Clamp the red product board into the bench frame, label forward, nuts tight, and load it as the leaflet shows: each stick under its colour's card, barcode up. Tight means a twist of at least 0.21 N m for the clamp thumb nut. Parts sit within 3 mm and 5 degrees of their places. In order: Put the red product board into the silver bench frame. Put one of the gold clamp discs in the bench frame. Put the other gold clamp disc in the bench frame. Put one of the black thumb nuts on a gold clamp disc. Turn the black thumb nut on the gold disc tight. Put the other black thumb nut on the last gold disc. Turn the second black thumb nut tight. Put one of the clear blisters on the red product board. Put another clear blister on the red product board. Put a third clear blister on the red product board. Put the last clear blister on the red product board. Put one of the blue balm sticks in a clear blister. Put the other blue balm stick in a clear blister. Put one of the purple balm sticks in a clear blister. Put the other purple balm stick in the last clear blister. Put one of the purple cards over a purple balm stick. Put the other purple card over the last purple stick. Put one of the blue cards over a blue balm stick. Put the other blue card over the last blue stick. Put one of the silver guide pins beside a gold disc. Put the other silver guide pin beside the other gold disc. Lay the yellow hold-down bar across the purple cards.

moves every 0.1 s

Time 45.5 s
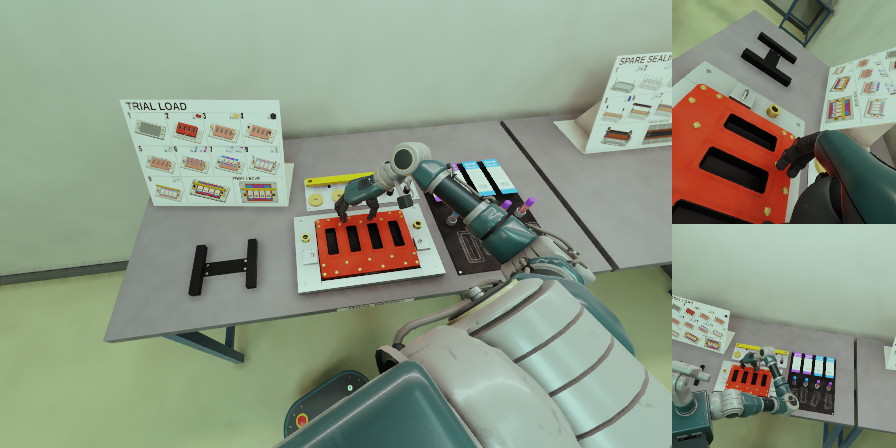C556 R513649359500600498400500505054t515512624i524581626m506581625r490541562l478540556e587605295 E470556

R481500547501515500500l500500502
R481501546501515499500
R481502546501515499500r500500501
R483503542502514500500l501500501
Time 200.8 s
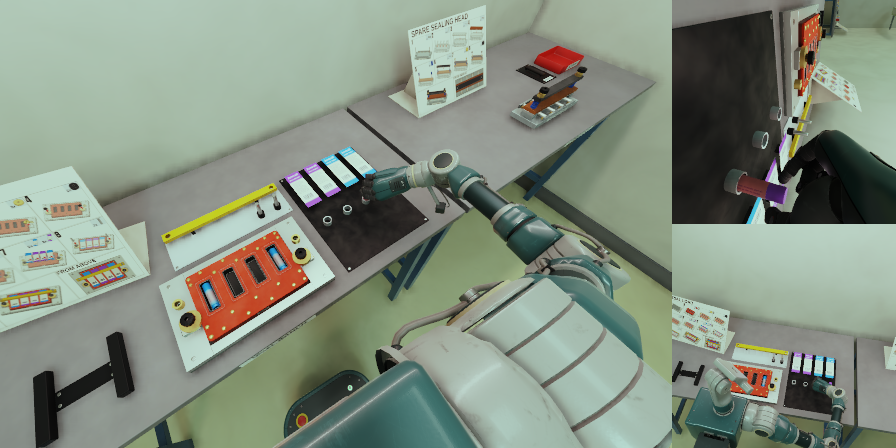C556 R524647381455562564418500442013t515527624i515567626m506543574r490540566l479539559e594600292 E470556

Rt500504500i500494500
Rt500504500i500494500
Rt500504500i500494500
Rt500504500i501494500
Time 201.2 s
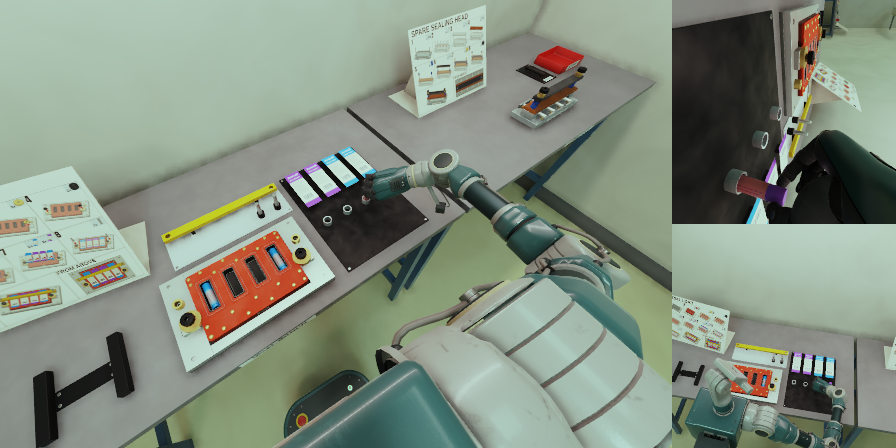C556 R524647381455562564418500442007t515530624i515561626m506543574r490540566l479539559e594600292 E470556

Rt500501500i500496499
Rt501507498i502492497m500500499r500500499l500500499
Rt501513496i502487495m500500497r500500497l501500497
Rt501515495i502487495
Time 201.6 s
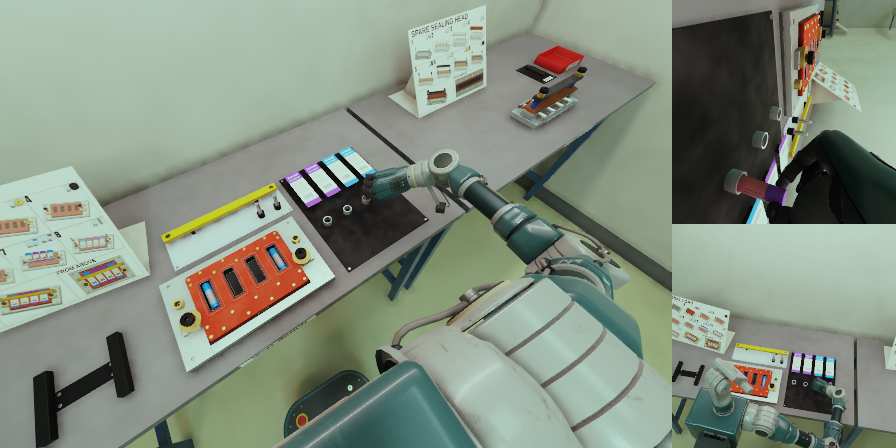C556 R524647381455562564418500442005t515531624i516559625m506543573r490540565l479539558e594600292 E470556

Rt501515495i502486495m500500497r500500497l501501497
Rm500500497r500500497l501500498
Rm500500497r500500497l500500498
Rm500500497r500500497l500500498
